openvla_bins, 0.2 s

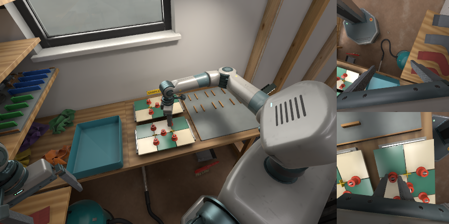R 11 64 989, 6 71 70, -9 70 -70, 35. L -340 275 467, 6 71 70, -76 49 -43, 128. Base. Camera 817, -6 -71 -70

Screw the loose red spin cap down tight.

128 128 128 127 118 120 69 128 128 128 128 128 128 255 128 128 128
